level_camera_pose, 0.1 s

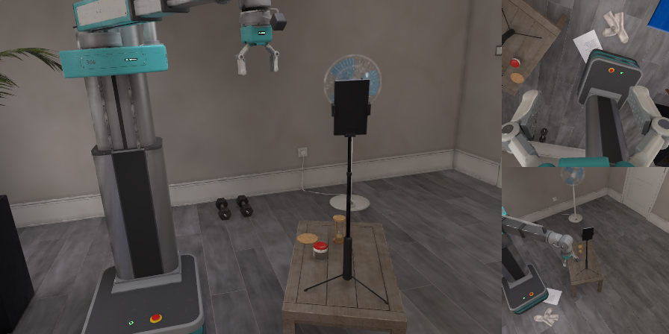R 14 55 844, 0 100 0, -86 0 -52, 70. Camera 1295, -2 31 95, 100 6 0
R503514461500600500414500448070

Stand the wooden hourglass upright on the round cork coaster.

R508514474500600500420500440070
